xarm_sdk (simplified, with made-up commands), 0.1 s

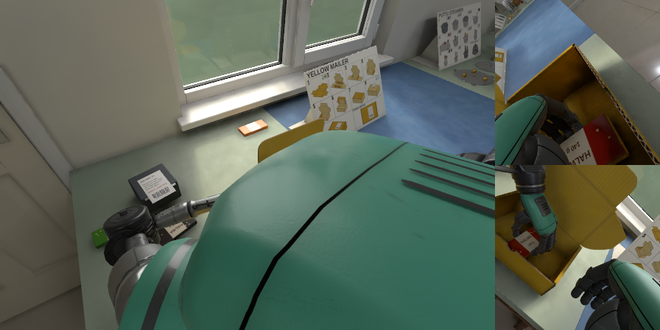R 445 -159 176, 0 0 -100, 65 76 0, 42, tips 15 18 124, 21 76 125, 4 75 125, -13 76 121, -27 78 109. L 455 45 26, 0 0 -100, -68 74 0, 51, tips 15 -11 124, 21 -77 125, 4 -78 126, -13 -77 121, -27 -73 109. Base. Camera 0 102 679, 69 16 -70, 20 -98 -2
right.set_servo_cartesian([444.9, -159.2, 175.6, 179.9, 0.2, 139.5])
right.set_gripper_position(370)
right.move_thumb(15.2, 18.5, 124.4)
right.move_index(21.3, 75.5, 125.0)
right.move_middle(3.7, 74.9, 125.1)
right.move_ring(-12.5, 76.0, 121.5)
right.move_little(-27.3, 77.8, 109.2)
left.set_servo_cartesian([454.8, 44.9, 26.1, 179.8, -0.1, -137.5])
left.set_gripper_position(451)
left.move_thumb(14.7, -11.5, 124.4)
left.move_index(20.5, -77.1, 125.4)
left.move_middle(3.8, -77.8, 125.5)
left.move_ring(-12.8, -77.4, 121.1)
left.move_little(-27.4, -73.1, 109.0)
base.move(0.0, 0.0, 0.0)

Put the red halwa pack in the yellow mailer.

right.set_servo_cartesian([444.7, -159.2, 175.6, 179.9, 0.2, 139.5])
right.set_gripper_position(371)
right.move_thumb(15.3, 18.6, 124.5)
right.move_index(21.3, 75.4, 125.0)
right.move_middle(3.7, 75.4, 125.1)
right.move_ring(-12.6, 76.5, 121.4)
right.move_little(-27.4, 78.1, 109.2)
left.set_servo_cartesian([453.9, 45.1, 21.7, 179.9, 0.0, -137.5])
left.set_gripper_position(320)
left.move_thumb(16.7, -30.5, 121.4)
left.move_index(21.0, -67.2, 124.4)
left.move_middle(4.8, -70.8, 123.5)
left.move_ring(-12.5, -76.7, 121.7)
left.move_little(-27.3, -73.9, 109.0)
